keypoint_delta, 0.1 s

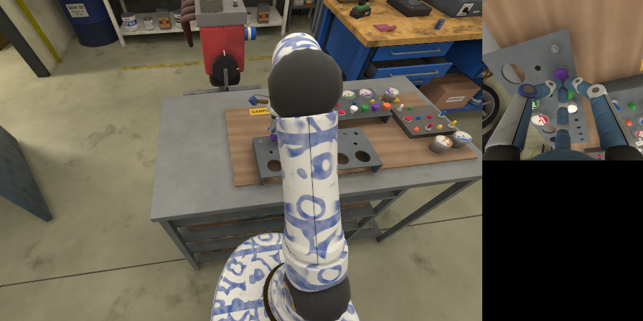R 125 563 558, 0 100 0, 61 1 79, 7, tips 0 -11 147, 10 6 147, -9 6 147. Base. Camera 1542, 0 80 60, 100 0 0

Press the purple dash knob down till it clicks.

R492502499500500500500501500t500501499i500499500m500500500 B500500500
